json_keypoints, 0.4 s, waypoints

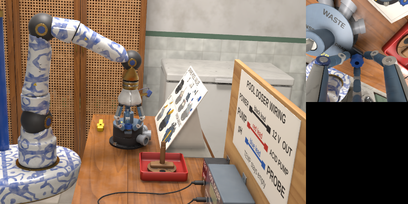R 387 -81 945, 0 1 -100, -21 -98 -1, 37, tips 0 -26 146, 23 13 147, -23 14 147. Camera -85 -1486 1507, 36 89 -30, 93 -36 6
{"arm": {"points": [387.5, -81.7, 1064.9, 393.5, -52.5, 945.2, 381.2, -108.5, 944.6], "thumb": [0.0, -26.4, 146.3], "index": [23.3, 13.5, 146.7], "middle": [-23.0, 13.5, 146.6]}}

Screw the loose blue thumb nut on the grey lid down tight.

{"arm": {"points": [387.5, -81.6, 1064.5, 370.8, -57.1, 944.8, 404.3, -103.3, 944.3], "thumb": [0.0, -26.5, 146.3], "index": [22.6, 12.8, 146.7], "middle": [-22.3, 13.4, 146.6]}}
